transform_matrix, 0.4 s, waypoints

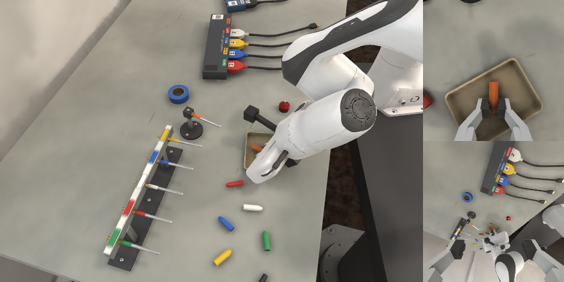R 513 -383 346, 3 8 -100, -92 -39 -6, 80. L 412 -75 19, 46 -28 -85, -52 -86 0, 11. Camera 462 362 646, 10 -59 -80, -99 -9 -6
right matrix: 0.390 -0.920 0.031 0.513 -0.919 -0.387 0.079 -0.383 -0.061 -0.059 -0.996 0.346; gripper: 0.080
left matrix: 0.724 -0.517 0.456 0.412 -0.438 -0.856 -0.275 -0.075 0.533 -0.001 -0.846 0.019; gripper: 0.011

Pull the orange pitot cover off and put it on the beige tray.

left matrix: 0.724 -0.518 0.455 0.412 -0.439 -0.855 -0.275 -0.075 0.532 -0.001 -0.847 0.019; gripper: 0.026
